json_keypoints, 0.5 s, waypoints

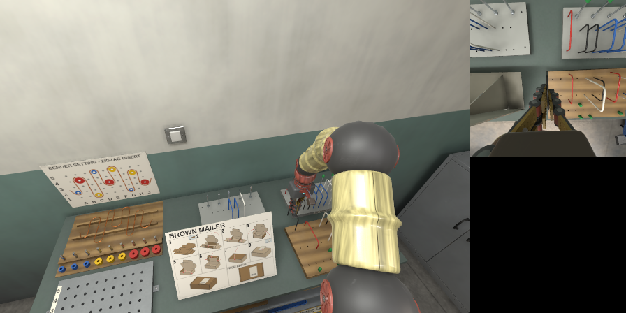R 543 -232 1066, -1 -1 -100, -1 -100 1, 3. Base. Camera 59 167 1898, 72 -19 -67, -25 -97 0
{"arm": {"points": [544.6, -230.8, 1186.2, 543.4, -220.0, 1066.1, 543.3, -243.0, 1066.2]}, "base": [0.0, 0.0, 0.000]}

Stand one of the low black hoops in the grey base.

{"arm": {"points": [645.9, -75.2, 1240.0, 645.1, -65.0, 1120.0, 645.0, -85.0, 1119.9]}, "base": [0.0, -0.1, 0.000]}
